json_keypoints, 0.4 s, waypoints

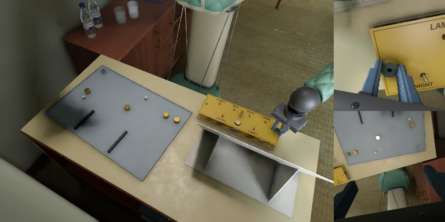R 736 -80 1365, 0 0 -100, 0 -100 0, 110. L 555 620 885, 0 0 -100, -34 -94 0, 25. Camera 1184 457 1660, -49 -30 -82, -53 85 1
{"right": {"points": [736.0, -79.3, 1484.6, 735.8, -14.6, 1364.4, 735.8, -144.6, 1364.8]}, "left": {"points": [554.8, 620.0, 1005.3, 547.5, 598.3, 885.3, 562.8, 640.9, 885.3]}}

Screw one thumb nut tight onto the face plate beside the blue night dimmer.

{"right": {"points": [735.7, -80.1, 1484.4, 735.6, -15.2, 1364.3, 735.7, -145.2, 1364.5]}, "left": {"points": [555.4, 619.4, 1004.9, 545.5, 615.7, 884.9, 564.5, 622.7, 884.9]}}
